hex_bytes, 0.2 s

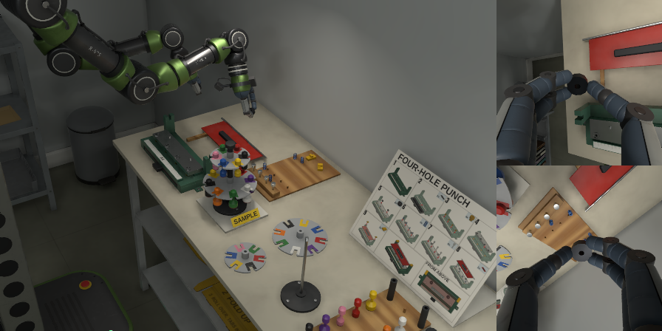R 29 977 1660, 27 94 22, 3 -24 97, 16, tips 0 -16 145, 12 16 146, -12 17 146. L -157 1007 1867, 20 82 54, 36 45 -82, 17, tips 0 17 145, 12 -17 146, -12 -16 146. Base. Camera 2038, 1 58 81, 100 -2 0

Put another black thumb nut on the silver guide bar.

A807FC93D8A58936FAFE58008008008008008008008008005FC86389378266548CFB7800800800800800800800800800800800800
